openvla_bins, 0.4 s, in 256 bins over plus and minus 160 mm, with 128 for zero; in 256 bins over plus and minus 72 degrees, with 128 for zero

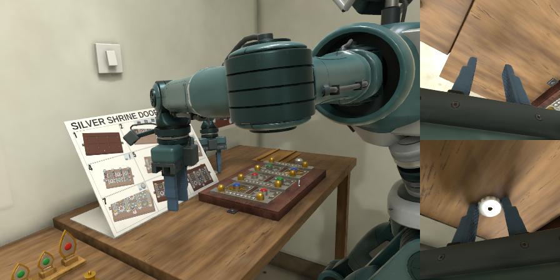R 10 110 1141, 9 100 4, 97 -9 21, 37. L -65 121 629, 5 98 21, 29 -21 93, 40. Base. Camera 359, -5 -98 -21

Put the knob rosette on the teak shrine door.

128 123 127 128 128 128 1 128 128 128 128 128 128 94 128 128 128
